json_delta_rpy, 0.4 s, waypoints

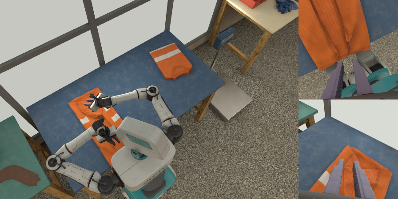R 648 47 219, 68 32 -66, 44 -90 2, 22. L 282 45 193, -21 -22 -95, -22 -94 26, 22. Base. Camera -229 217 1684, 37 -32 -87, -62 -79 3

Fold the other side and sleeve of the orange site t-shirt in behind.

{"right": {"position": {"x": -59.1, "y": -54.3, "z": -7.0}, "rotation": {"roll": -5.3, "pitch": 4.2, "yaw": 10.4}, "grip": 0.20}, "left": {"position": {"x": 21.2, "y": 43.3, "z": -6.3}, "rotation": {"roll": -0.6, "pitch": -7.2, "yaw": -20.7}, "grip": 0.20}, "base": {"forward": 0.2, "left": 0.0, "turn_left": 0.0}}
